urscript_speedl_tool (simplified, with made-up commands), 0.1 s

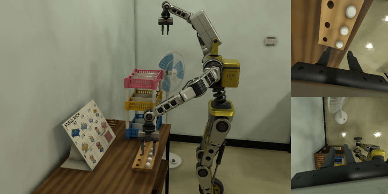R 153 225 2267, -1 98 20, 100 0 2, 27. L 9 768 1354, -3 99 -13, 99 1 -11, 48. Base. Camera 867, 0 32 95, 100 1 0

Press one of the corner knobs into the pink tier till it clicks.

right: speedl(in_tool([0.000, 0.000, 0.000, 0.00, 0.00, 0.00]), a=5)
right: rq_move(192)
left: speedl(in_tool([-0.010, 0.003, 0.025, 0.01, -0.02, 0.03]), a=5)
left: rq_move(145)
set_base([0.000, 0.000, 0.00])
